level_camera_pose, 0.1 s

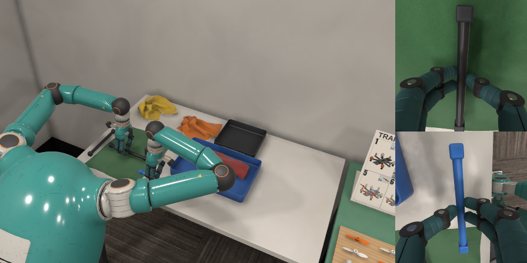R -112 1100 1041, -1 100 -2, -48 -2 -88, 6, tips 0 -12 145, 12 11 147, -12 11 146. L -260 1131 1227, 1 100 1, 45 -1 90, 9, tips 0 14 145, 12 -12 146, -12 -12 146. Base. Camera 1163, 3 64 77, 100 -5 0
R472775510499600498452498412006t500500500i500500500m500500500 L435783557501600501545499590009t500500500i500500500m500500500 B500500500

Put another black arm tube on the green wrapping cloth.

R471775511499600498452498412000t500514493i500488495m500489496 L435784556500600501545499589000t500486494i500510496m500510496
